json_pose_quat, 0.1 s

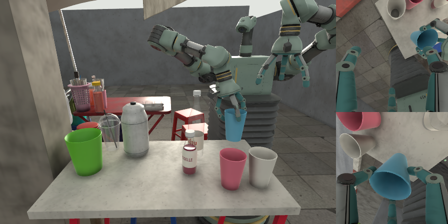R 416 -171 188, 18 28 -94, -98 5 -17, 75, tips 0 -47 146, 39 23 147, -38 23 146. L 450 -26 336, 0 0 -100, 0 -100 0, 142, tips 0 82 147, 71 -41 147, -71 -41 147. Camera 1145 -437 459, -95 -1 -32, 0 100 -2
{"right": {"position": [0.416, -0.171, 0.188], "rotation": [0.165, -0.689, 0.705, 0.039], "gripper": 0.075, "thumb": [0.000, -0.047, 0.146], "index": [0.039, 0.023, 0.147], "middle": [-0.038, 0.023, 0.146]}, "left": {"position": [0.450, -0.026, 0.336], "rotation": [0.001, -1.000, 0.000, 0.001], "gripper": 0.142, "thumb": [0.000, 0.082, 0.147], "index": [0.071, -0.041, 0.147], "middle": [-0.071, -0.041, 0.147]}}

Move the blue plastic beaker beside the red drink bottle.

{"right": {"position": [0.404, -0.159, 0.139], "rotation": [0.162, -0.727, 0.665, 0.054], "gripper": 0.061, "thumb": [0.000, -0.038, 0.146], "index": [0.024, 0.016, 0.144], "middle": [-0.024, 0.016, 0.143]}, "left": {"rotation": [0.000, -1.000, -0.001, 0.001]}}
